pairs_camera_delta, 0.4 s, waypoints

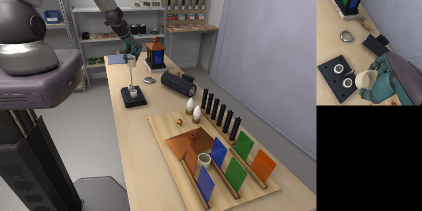R -143 -239 920, -12 87 48, 72 -26 65, 28, tips 15 17 124, 15 74 125, 6 45 63, -10 42 56, -22 41 51. Base. Camera 578, 1 -83 -56

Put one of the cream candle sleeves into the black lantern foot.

position x=-1 y=+115 z=+76 rotation rx=+0.0 ry=+0.5 rz=-0.8 grip=-15 thumb thumb_x=+0 thumb_y=+12 thumb_z=-1 index index_x=+1 index_y=-12 index_z=-2 middle middle_x=+0 middle_y=-1 middle_z=+0 ring ring_x=+0 ring_y=+0 ring_z=+1 little little_x=+1 little_y=-1 little_z=+1 | base forward=+0 left=+0 turn_left=+0.0
